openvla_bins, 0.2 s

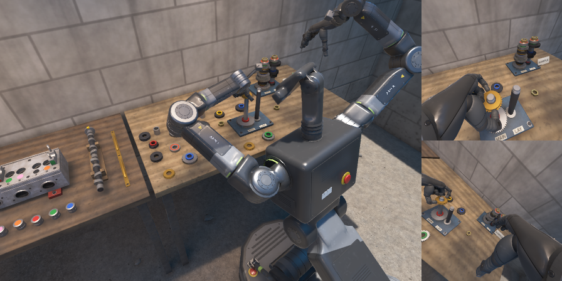R 438 -387 1078, 5 74 67, -58 -53 62, 96, tips 15 -12 123, 21 106 124, 4 106 125, -13 107 122, -28 104 102. L 175 -210 1206, 50 48 73, 43 60 -68, 29, tips 16 -18 107, 16 -78 108, 6 -45 63, -10 -42 57, -22 -41 52. Base. Camera 842, -5 -74 -67

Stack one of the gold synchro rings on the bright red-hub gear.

128 128 128 128 128 128 255 128 128 128 128 128 128 128 128 128 128 128 128 128 128 128 130 150 148 128 128 128 37 128 128 128 128 128 128 128 128 128 128 128 128 128 128 128 128 128 128
